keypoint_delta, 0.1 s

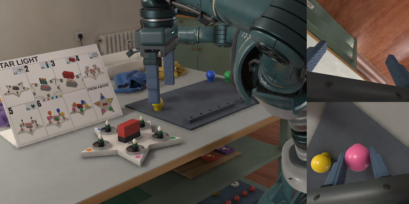R -31 480 1640, -1 100 -1, 1 1 100, 40. L 5 233 777, 0 100 0, -26 0 -97, 110. Base. Camera 562, -2 32 95, 100 5 0

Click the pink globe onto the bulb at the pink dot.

R495467468502499505502501486 L500500500 B500500500
